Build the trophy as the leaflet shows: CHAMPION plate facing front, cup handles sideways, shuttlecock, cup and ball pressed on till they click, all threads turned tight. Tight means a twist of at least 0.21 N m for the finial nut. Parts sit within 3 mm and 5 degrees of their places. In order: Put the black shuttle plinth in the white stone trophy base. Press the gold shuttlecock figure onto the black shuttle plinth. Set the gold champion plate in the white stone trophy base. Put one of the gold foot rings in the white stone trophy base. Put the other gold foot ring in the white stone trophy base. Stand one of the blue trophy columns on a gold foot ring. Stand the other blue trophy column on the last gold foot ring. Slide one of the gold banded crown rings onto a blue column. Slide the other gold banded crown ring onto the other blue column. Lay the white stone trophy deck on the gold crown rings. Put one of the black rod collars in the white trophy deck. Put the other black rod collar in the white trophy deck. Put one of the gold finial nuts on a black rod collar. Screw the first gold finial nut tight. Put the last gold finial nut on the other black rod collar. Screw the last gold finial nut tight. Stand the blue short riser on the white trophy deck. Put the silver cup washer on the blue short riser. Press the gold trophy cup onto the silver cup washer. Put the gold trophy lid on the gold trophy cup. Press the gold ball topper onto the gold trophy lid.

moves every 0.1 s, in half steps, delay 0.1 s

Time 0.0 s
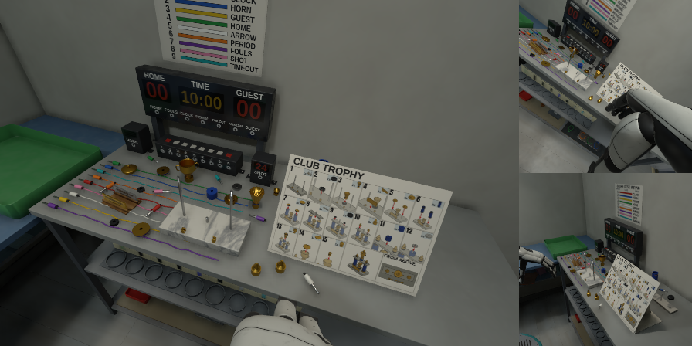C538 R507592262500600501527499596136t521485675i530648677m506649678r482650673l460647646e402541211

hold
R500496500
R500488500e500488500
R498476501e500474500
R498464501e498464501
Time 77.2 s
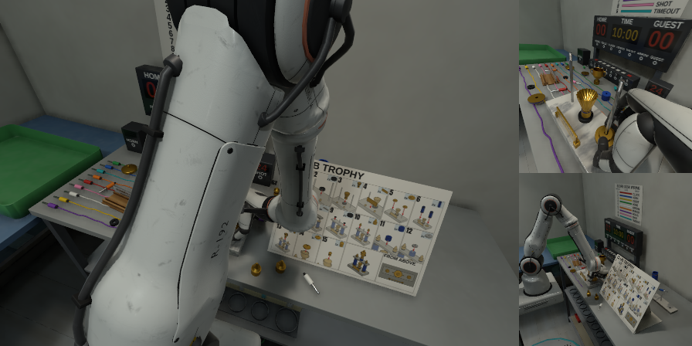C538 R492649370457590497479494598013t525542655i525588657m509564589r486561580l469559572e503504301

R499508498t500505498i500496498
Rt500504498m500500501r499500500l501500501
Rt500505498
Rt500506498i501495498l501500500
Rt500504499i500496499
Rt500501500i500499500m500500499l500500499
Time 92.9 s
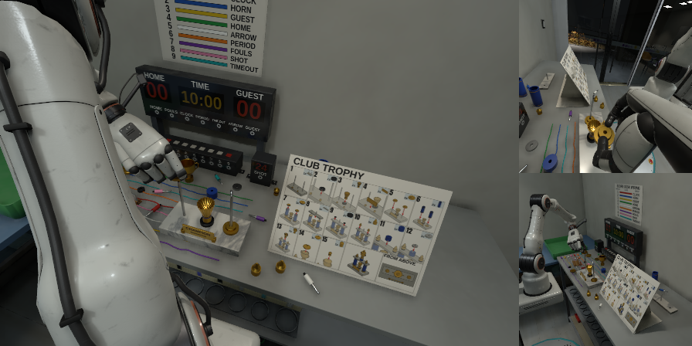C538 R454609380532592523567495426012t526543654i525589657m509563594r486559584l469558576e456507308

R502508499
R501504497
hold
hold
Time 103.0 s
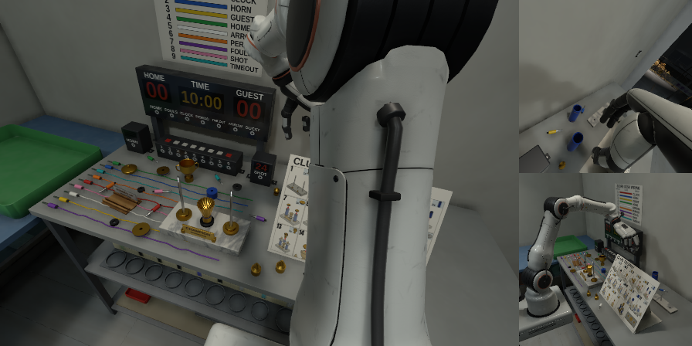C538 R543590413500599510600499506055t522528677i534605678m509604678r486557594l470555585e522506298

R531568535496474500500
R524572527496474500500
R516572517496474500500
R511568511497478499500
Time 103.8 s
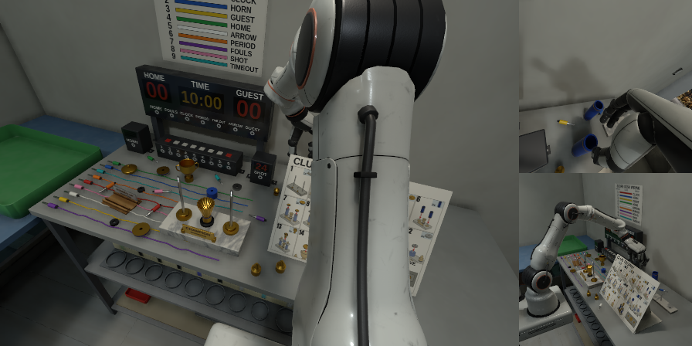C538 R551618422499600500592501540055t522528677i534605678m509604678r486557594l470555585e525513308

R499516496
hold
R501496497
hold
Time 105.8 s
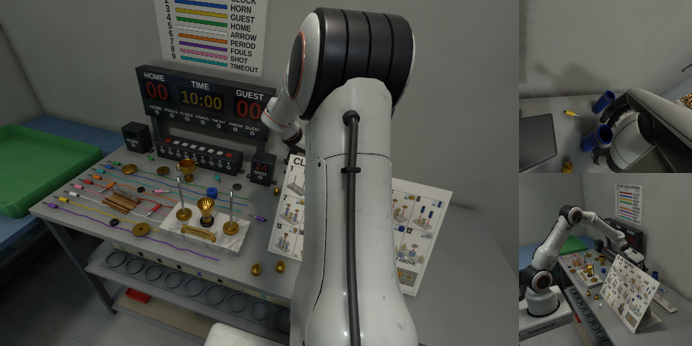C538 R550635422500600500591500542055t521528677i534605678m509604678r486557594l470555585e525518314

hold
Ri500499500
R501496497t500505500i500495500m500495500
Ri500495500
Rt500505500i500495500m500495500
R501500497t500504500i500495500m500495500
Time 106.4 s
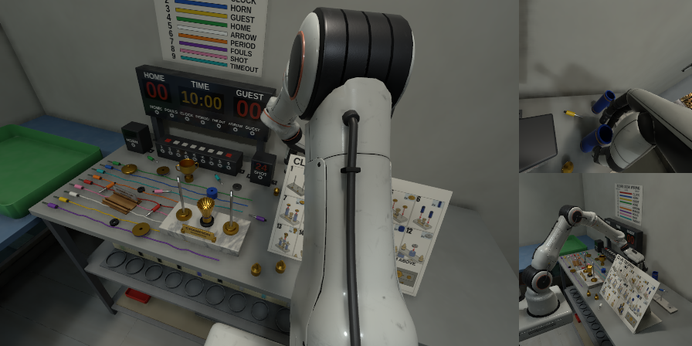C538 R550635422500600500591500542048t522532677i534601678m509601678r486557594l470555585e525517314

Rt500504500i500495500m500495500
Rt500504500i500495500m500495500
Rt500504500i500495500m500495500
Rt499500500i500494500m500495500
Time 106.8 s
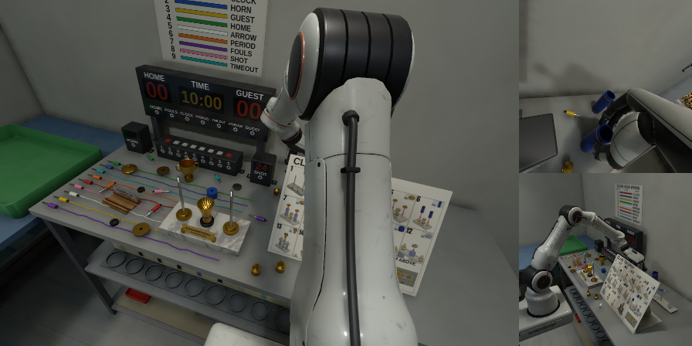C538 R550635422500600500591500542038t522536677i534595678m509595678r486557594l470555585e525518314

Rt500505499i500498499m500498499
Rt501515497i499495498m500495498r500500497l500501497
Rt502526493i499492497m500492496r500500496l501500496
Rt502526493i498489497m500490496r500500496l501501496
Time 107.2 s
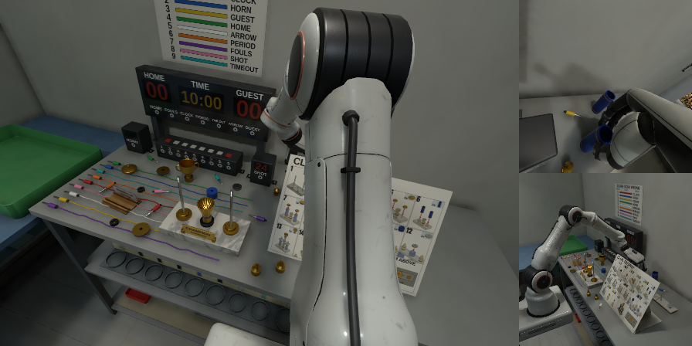C538 R550635422500600500591500542035t522536677i534593678m509593678r486557593l470556584e525518314

R501494497t502525493i498487497m500488496r500500496l501501496
R501476497r500500496
R501454497r500500496l501501497
R501432497r500501496l500501497
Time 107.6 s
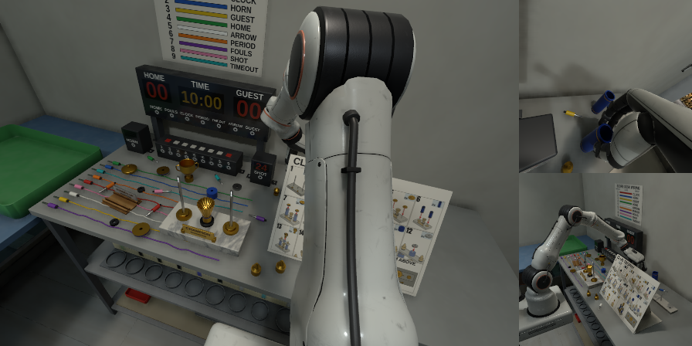C538 R550634422500600500591500542033t522539676i534593678m509593678r486557588l470557579e525517314

R501418497498498501500
R499402498498496501500i498487496r499501496l500501497
R499394496500496500500
R496390495500496500500m499488495r499501497l500501497
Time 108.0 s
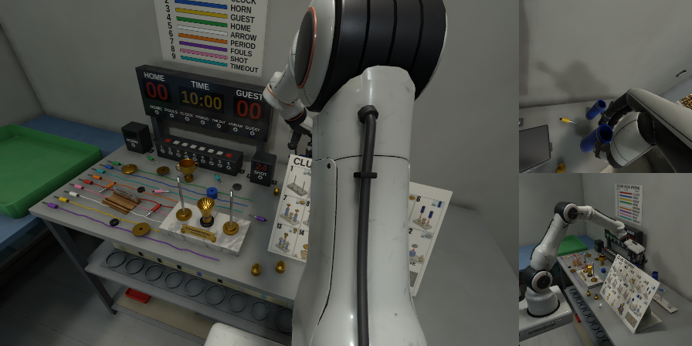C538 R549616422500600500590500543033t522538676i534593678m509593678r486558583l470558576e525512307

R491392495498496501500
R484390493498496501500r500502498
R477394492500496500500
R467406487500496500500
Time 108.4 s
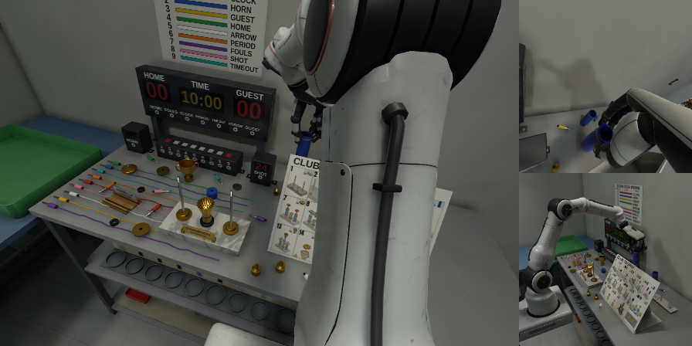C538 R547592421500600500589500546033t522538676i534592678m508592677r486559580l469559573e525507300

R455420484r499502499
R438448475498496501500
R426478465498496501500
R417494449498496501500
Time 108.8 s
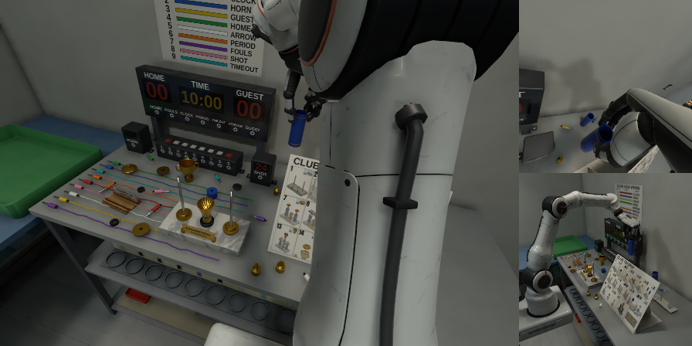C538 R537575418500600500588500548033t522538676i534592678m508592677r485561579l469559572e523504294

R418498436500496500500
R422498426500496500500
R428498419498496501500
R433500415496496501500
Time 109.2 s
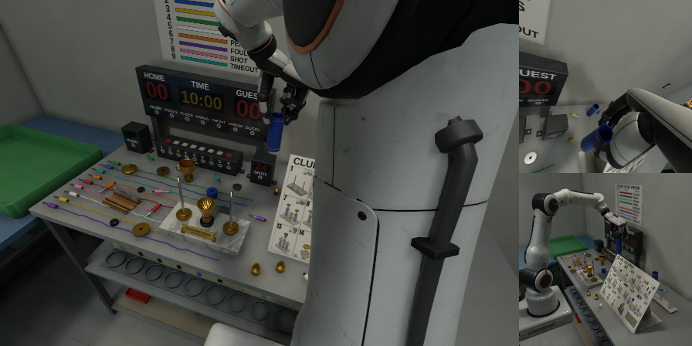C538 R519575405500600501586499551033t522538677i534592678m508592677r485561579l469559572e519500284

R437500413496496501500
R440498410496496501500
R442498409498496501500
R448504413498496501500
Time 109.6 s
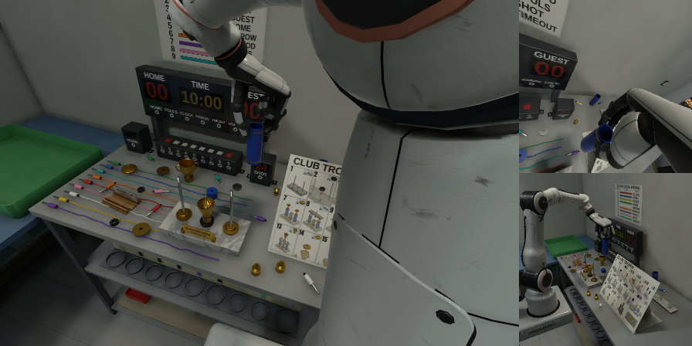C538 R504575386501600501585499553033t522538677i534592678m508592677r485561579l469559572e520496270

R457510425496496501500
R471530449
R483554468497498503500
R494578485
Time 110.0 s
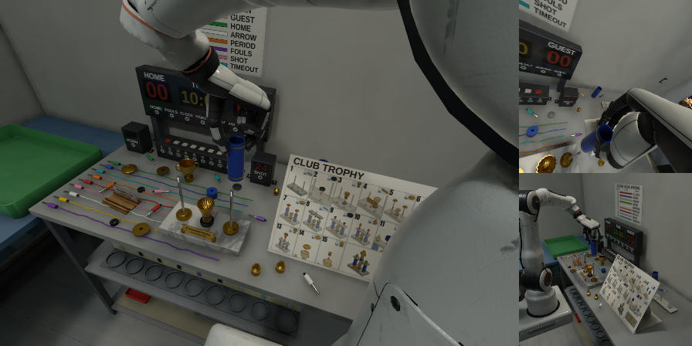C538 R494578371501600501583499556033t522538677i534592678m508592677r485561579l469559572e523495262

R500592496
R502602499498500501500
R504598499
R503588497
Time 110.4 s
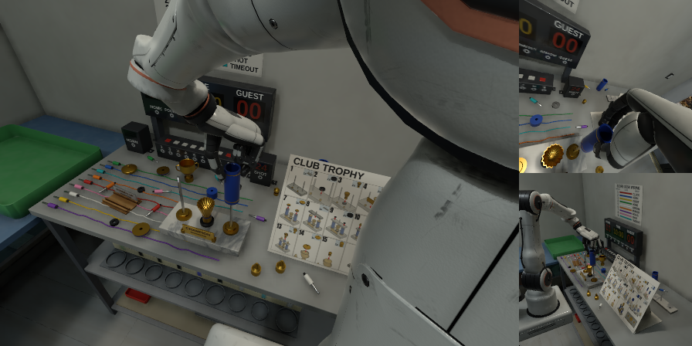C538 R493598369500600499583500556033t522538677i534592678m508592677r485561579l469559572e520495266

R503576497
R501560497
R501542497
R503520497
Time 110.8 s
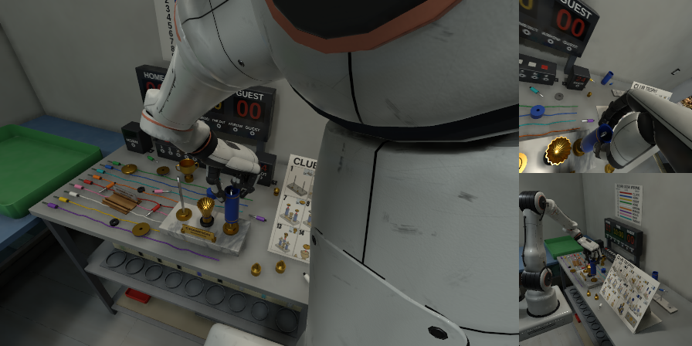C538 R493615369500600499583500556033t522538677i534592678m508592677r485561579l469559572e516497272

R502504499
hold
hold
R501508497
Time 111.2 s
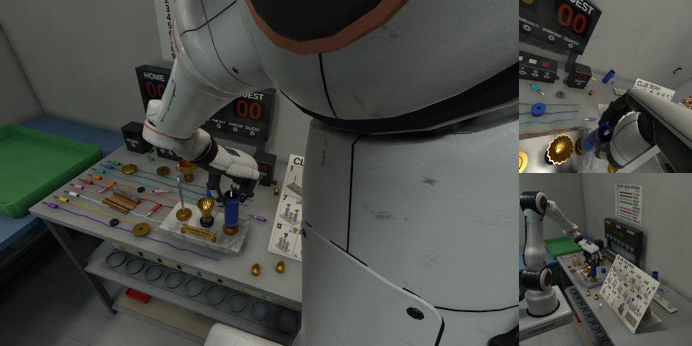C538 R493618369500600499583500556033t522538677i534592678m508592677r485561579l469559572e515497273

R499516498503500501500
R500518500
R502514499
R503514497
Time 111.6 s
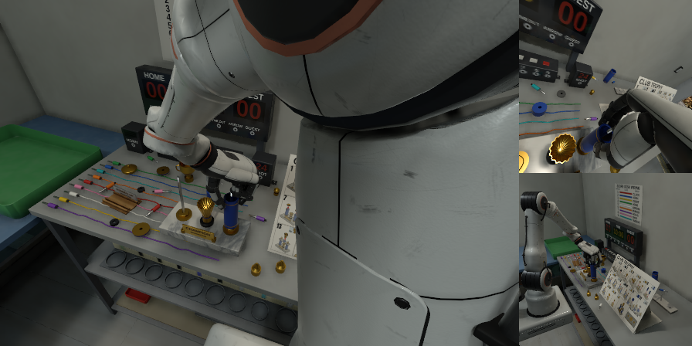C538 R492621369500600500583500556033t522538677i534592678m508592677r485561579l469559572e514498275

R501514497
R502514499
R502514499
hold
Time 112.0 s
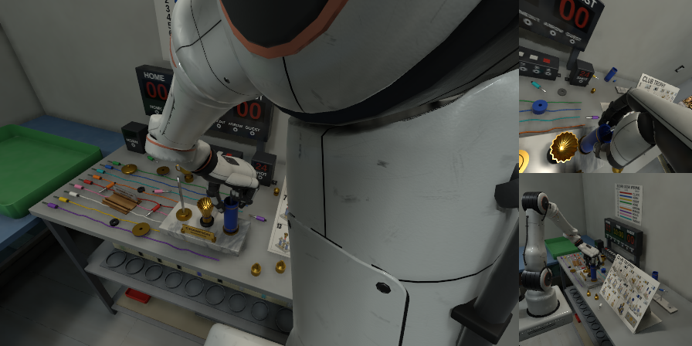C538 R492624369500600500583500556033t522538677i534592678m508592677r485561579l469559572e513498276

R501502497
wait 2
R502500499t501513497i499494498m500495498
Rt500499500i500499500m500499500
Ri500501500m500501500
R502498499t500499500i500502500m500501500
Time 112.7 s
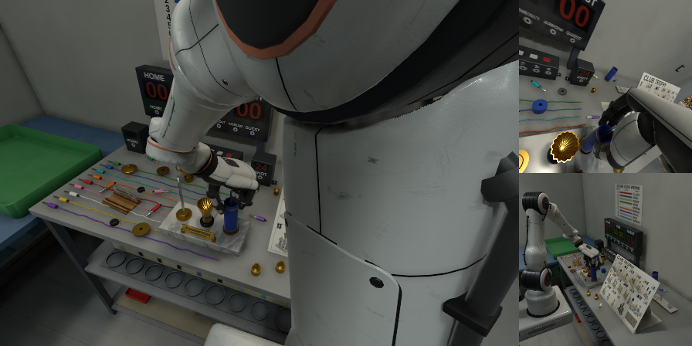C538 R492625369500600501583500556035t522536677i534593678m508593677r485561579l469559572e513498277

Rt500499500i500502500m500502500
R501494497t500498500i500503500m500503500
R501476497t500492500i500509500m500510500r500498505l501498503
R502454499i500509500l501496505
R502432499t500495500r500497510l501497507
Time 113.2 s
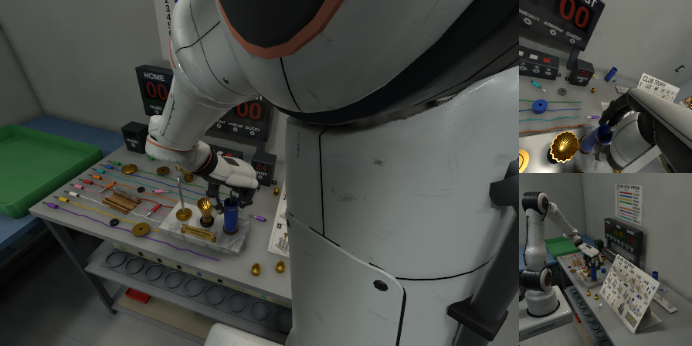C538 R492623369500600501583500556043t521533677i534598678m508598678r485560580l469559573e513498276

R504418499m501502500r500500506l500499504
R508416503r500500505l501500503
R514426514r500500503l501500502
R530444537r500500503l501500502
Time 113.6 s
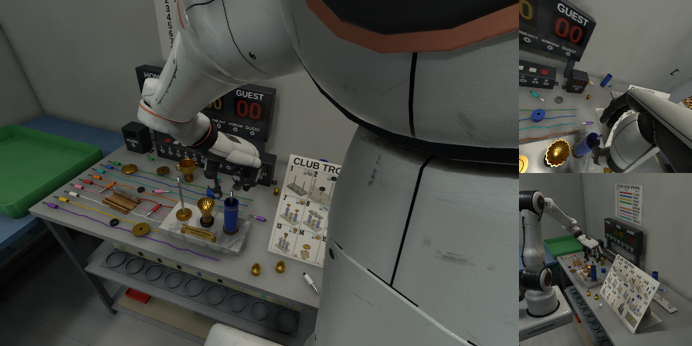C538 R493609369499600501583500556055t521528677i534604678m509604678r486558589l469556580e518496268

R549464558r500500503l500500503
R562478574r500499502
R567486581l500500502
R570492582r500499501l501500502
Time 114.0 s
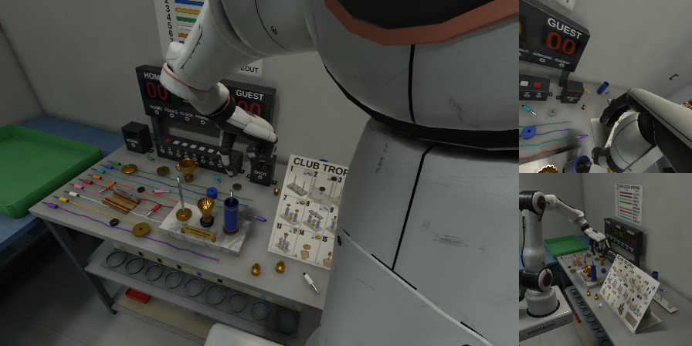C538 R500598379499600500583501556055t521528677i534604678m509604678r486558592l469556583e519496271

R572498581l501500501
R573500580
R575498578
R576498577
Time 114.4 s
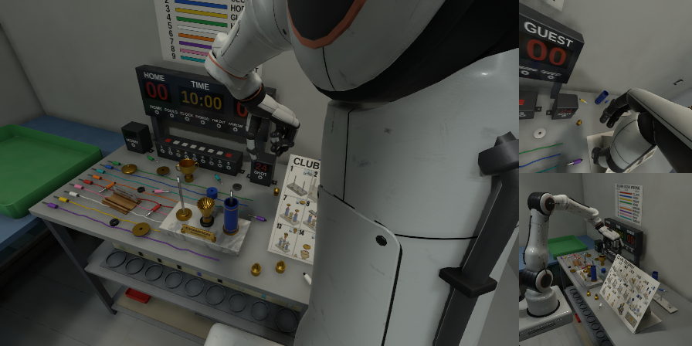C538 R517597399499600499583502556055t521528677i534604678m509604678r486557594l470555585e519499282

R577500573
R580500569
R583498568
R586498564
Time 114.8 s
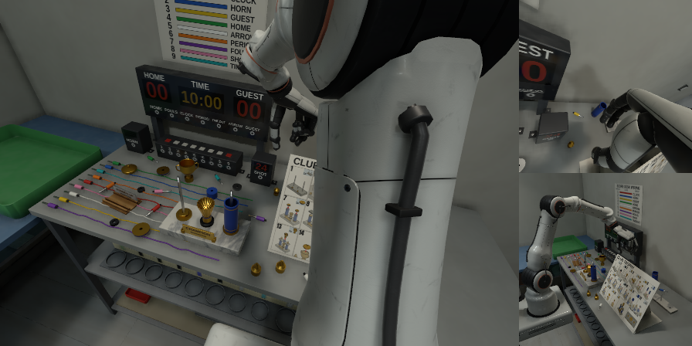C538 R534597416499600499583502556055t521528677i534604678m509604678r486557594l470555585e522504294

R589498561
R592498556
R595500552
R594510546502500499500
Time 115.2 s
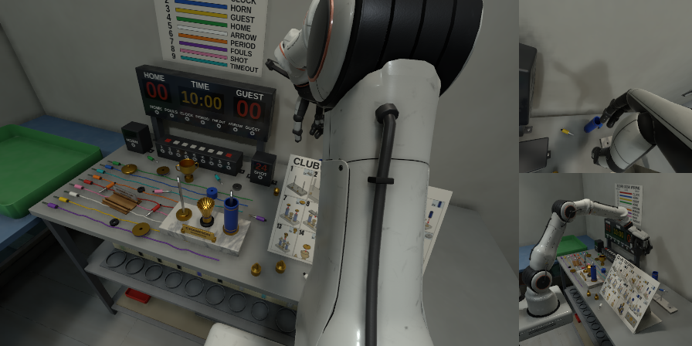C538 R550597428499600499583501556055t521528677i534604678m509604678r486557594l470555585e528511306

R589524539
R575548530
R554568521
R533576513
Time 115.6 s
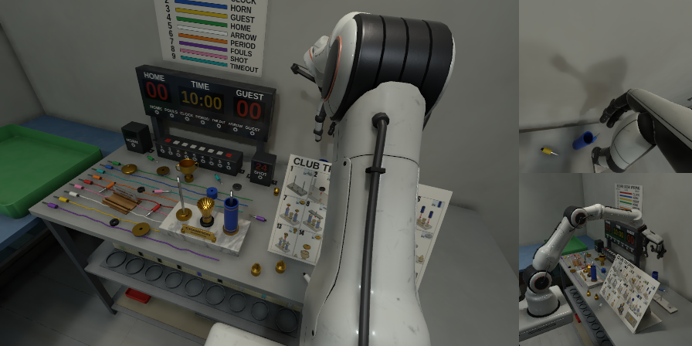C538 R572602439499600499583502556055t521528677i534604678m509604678r486557594l470555585e535519315

R517572506
R504560500
R499546498
R499524498
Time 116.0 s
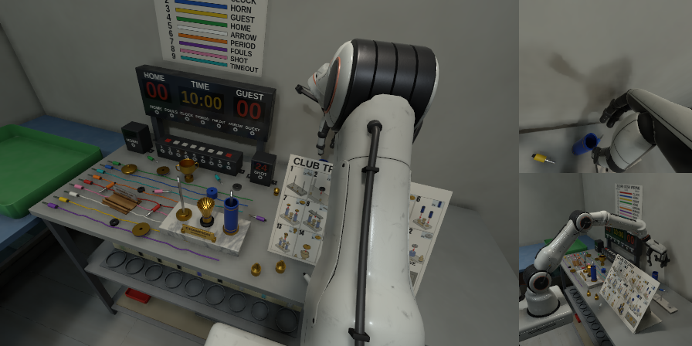C538 R577618441499600499583501556055t521528677i534604678m509604678r486557594l470555585e538524320

hold
hold
hold
R499520498
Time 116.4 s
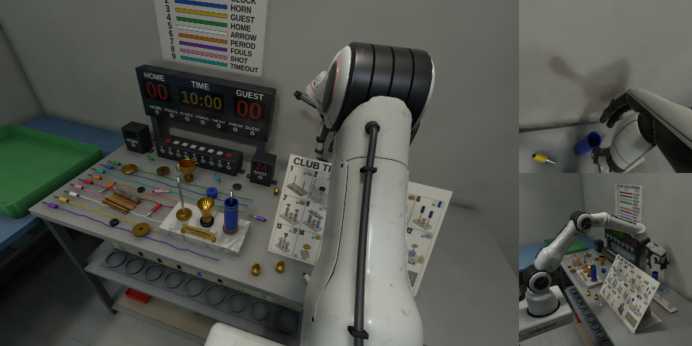C538 R577621441499600500583501556055t521528677i534604678m509604678r486557594l470555585e538525320

R499542496500498500500
R499552496
R501544497502500499500
R501538497
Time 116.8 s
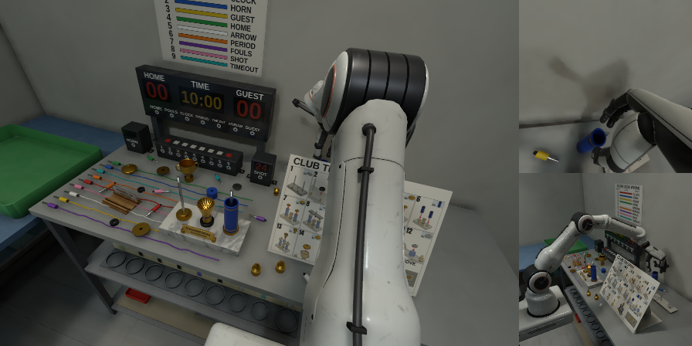C538 R577628441499600500582501557055t521528677i534604678m509604678r486557594l470555585e538527322

R499526498
R499510498
hold
hold
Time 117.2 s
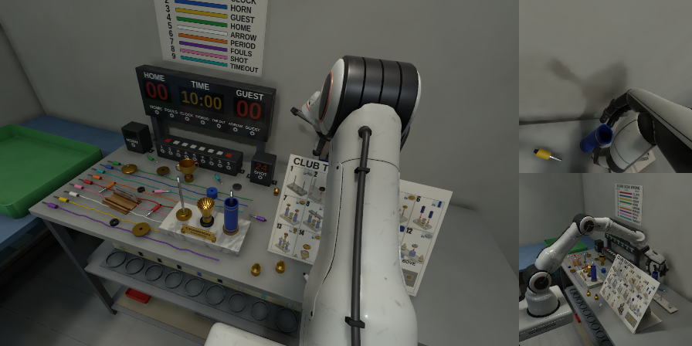C538 R577634441500600500582500557055t521528677i534604678m509604678r486557594l470555585e538529324

Rt500503500i500497500m500498500
Rt500505500i500495500m500495500
Rt500505500i500495500
Rt500505500i500495500m500495500
Rt500504500i500495500m500495500
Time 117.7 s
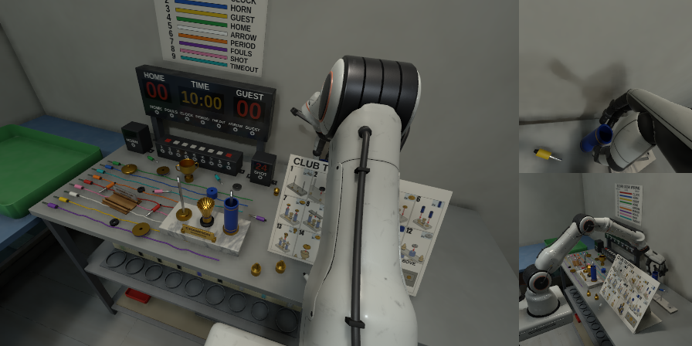C538 R576635441500600500582500557048t521532677i534601678m509601678r486557594l470555585e538529324

Rt500504500i500495500
Rt500504500i500495500m500495500
Rt500505500i500495500m500495500
Rt500499500i500499500
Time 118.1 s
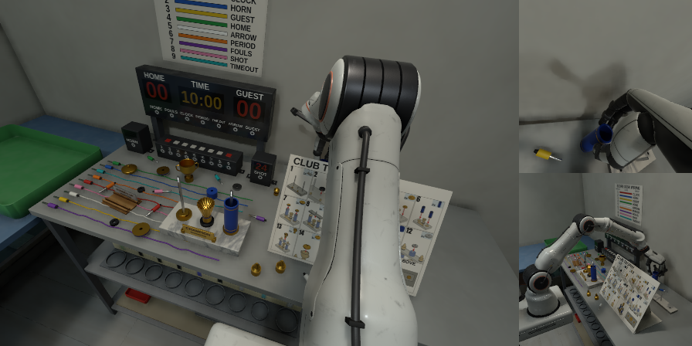C538 R576635441500600500582500557037t522536677i534595678m509595678r486557594l470555585e538529324

Rt500506498i499497499m500499499
Rt501516496i499493498m499495498r500501496l500501497
Rt502526493i498489497m499492496r500500496l501500496
R501496497t502526493i498488497m499489496r500500496l501501496
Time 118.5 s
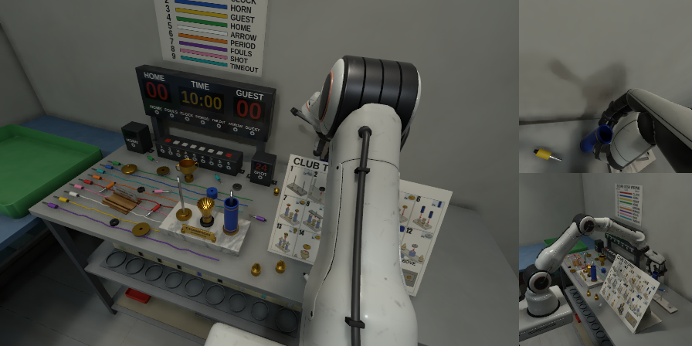C538 R576635441500600500582500557035t521537676i534593678m509594678r486557593l470556584e538529324

R501478497i498487496r500500496l501501496
R501456497r500500496
R499432496500498500500m500489496r500501496l501501497
R494418496500494500500r500501496l500501497
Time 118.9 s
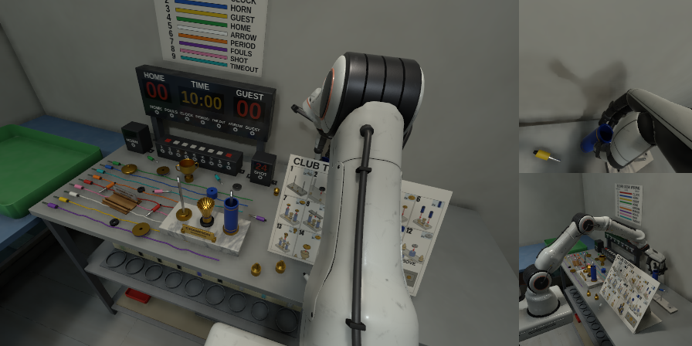C538 R577630441500600500582500557033t521539676i534593678m508593677r486557587l470557579e538527322

R484404492500492500500
R472402483498492501500r500501496l500501497
R458404476498490501500
R447414470498490501500r500501497l500501497
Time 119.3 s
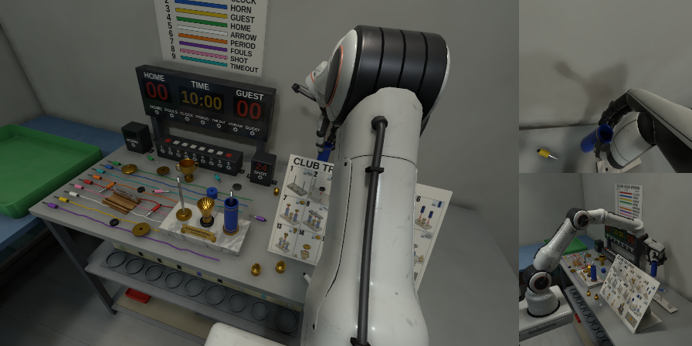C538 R573611439500600501579500561033t521539676i534593678m509593677r486558583l469558575e536519315

R436422465500490500500
R429432462500490500500r499502498
R420440457498490501500
R417448456496490501500
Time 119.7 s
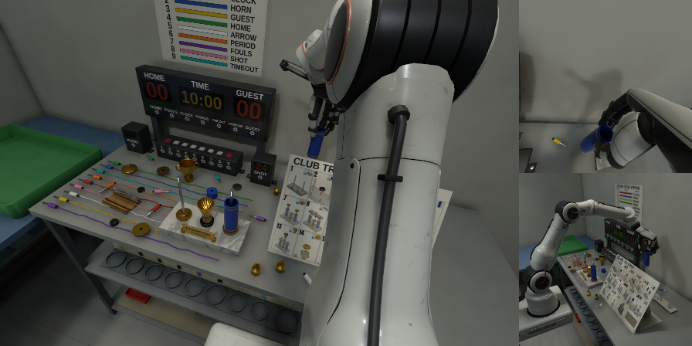C538 R559594432500600501574499567033t521539676i534593678m509593677r486559580l469559572e531510304

R413456455498490501500
R412462454498490501500
R409466451496490501500
R411472450496492501500
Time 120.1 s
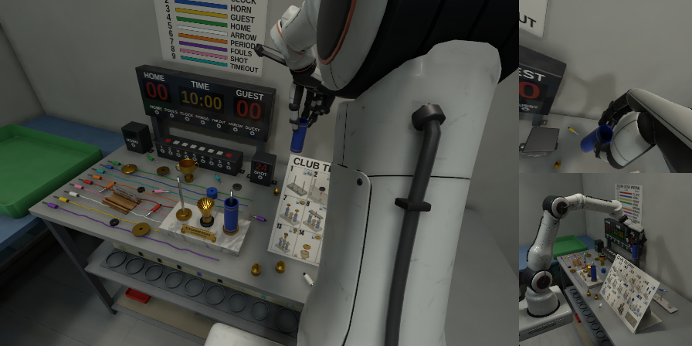C538 R540584423501600501569499572033t521539676i534593678m509593677r485560580l469559572e525503293

R409476451498490501500
R407480451499490503500
R406482449499490503500
R406486449496490501500
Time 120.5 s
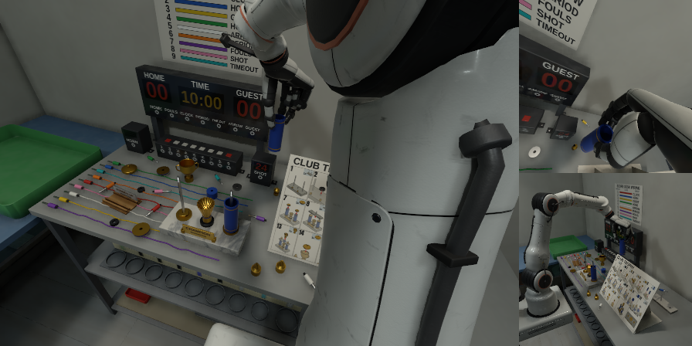C538 R520579413501600501564499577033t521539676i534593678m509593677r485560580l469559572e522499283

R406488449496490501500
R407490451498490501500
R406490449498490501500
R404492450499490503500
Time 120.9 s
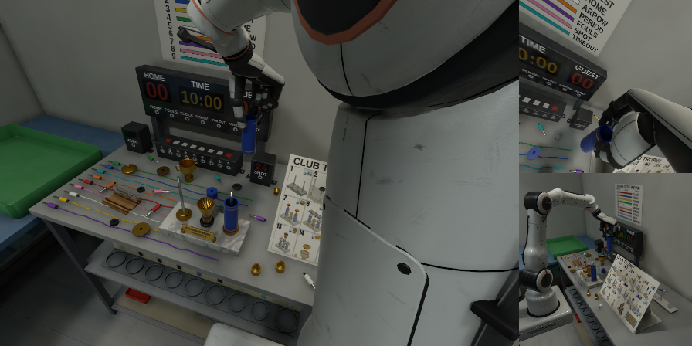C538 R499576402501600501558499582033t521539676i534593678m509593677r485560580l469559572e519497276

R406494449497490503500
R406496449496490501500
R407498451498490501500
R407502451499490503500
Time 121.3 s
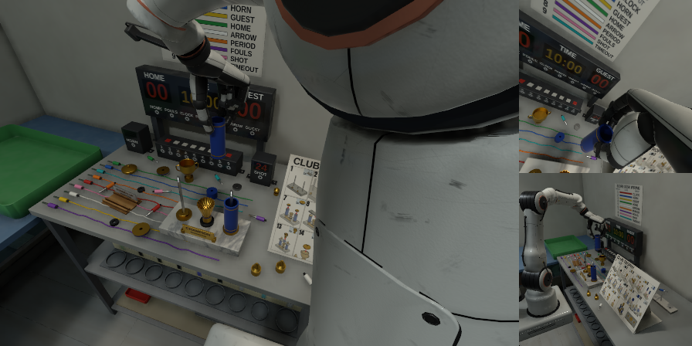C538 R480575393501600500552499585033t521539676i534593678m509593677r485560580l469559572e517497272

R415506455499490503500
R426514461498492501500
R448532473498494501500
R470554484
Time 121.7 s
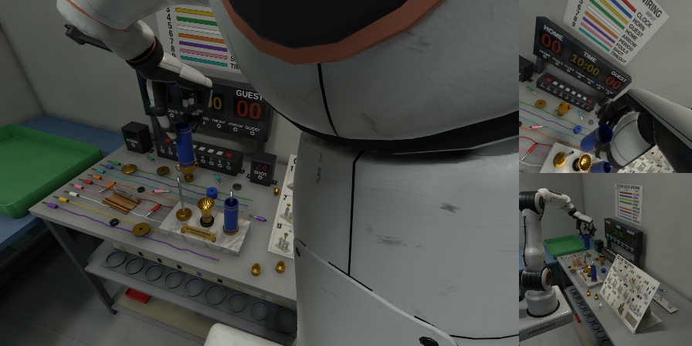C538 R458576382501600501546499589033t521539676i534593678m509593677r485560580l469559572e513497272

R490576491499498503500
R499590496499498503500
R502598499
R502596499
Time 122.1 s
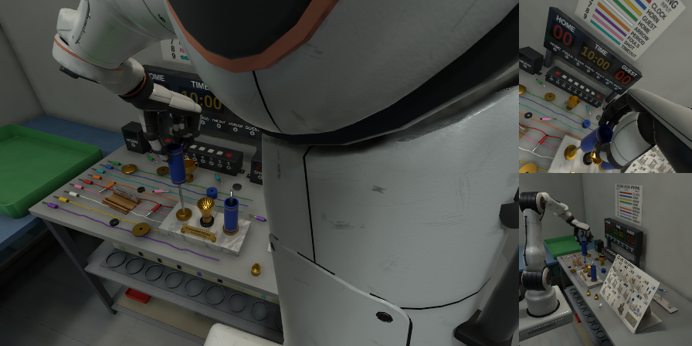C538 R454589380501600500544500590033t521539676i534593678m509593677r485560580l469559572e509498274

R503588497
R503576497
R504558499
R504542499
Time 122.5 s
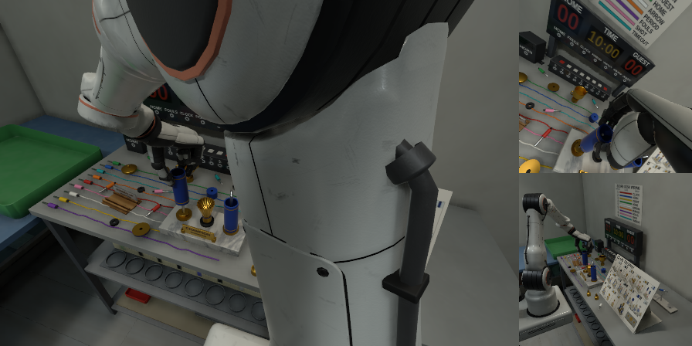C538 R454612380501600499544500590033t521539676i534593678m509593677r485560580l469559572e505501279

R502520499
hold
hold
R501506497501500502500
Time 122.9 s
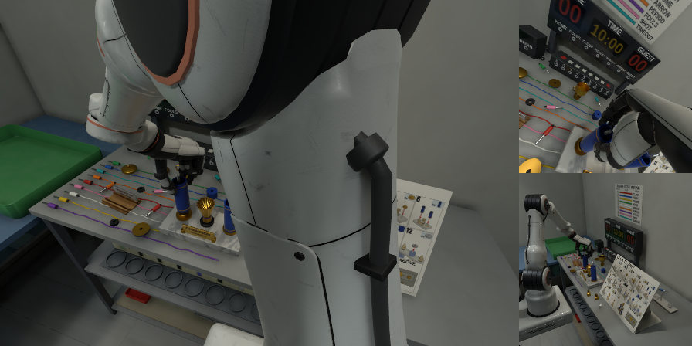C538 R454618380501600499544500590033t521539676i534593678m509593677r485560580l469559572e503502281

R500516496503500501500
R501518497
R501514497
R502512499
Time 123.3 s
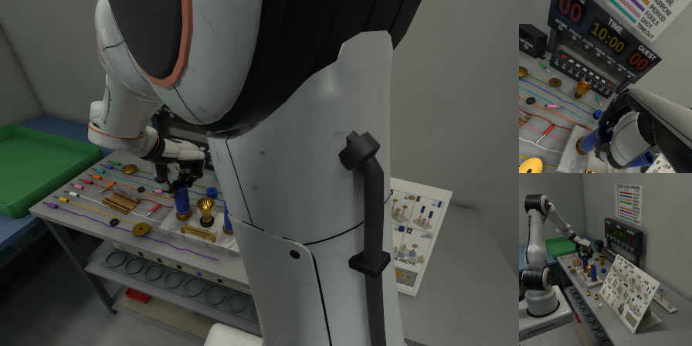C538 R454621380500600501544499590033t521539676i534593678m509593677r485560580l469559572e503502282

R502514499
R502514499
R501514497
hold
